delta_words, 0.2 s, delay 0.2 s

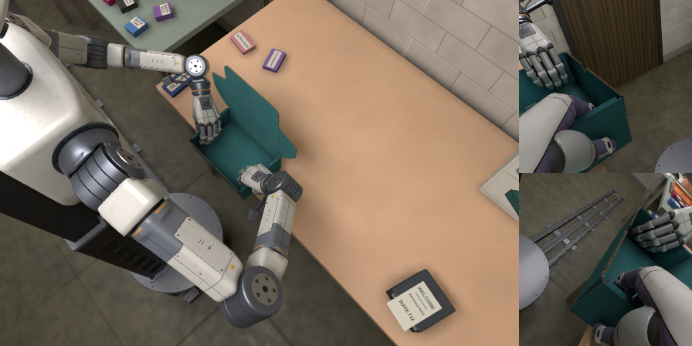R -98 1106 398, -4 100 3, -74 -5 67, 26, tips 16 43 124, 21 85 125, 4 84 126, -12 82 122, -28 79 109. L -278 1106 593, -27 90 -35, -47 19 86, 2, tips 19 -56 122, 21 -75 125, 4 -71 125, -12 -67 121, -28 -68 109. Camera 1933, -7 92 38, 100 7 0

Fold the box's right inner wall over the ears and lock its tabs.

R right 2 away 1 tipaway 0 close 24t504532481i499476497m500487498r500493499l501499500 L left 5 down 10 away 1 tipnear 1 tipleft 4 close 2t501472481i500522494m501510496r500503499l500500500
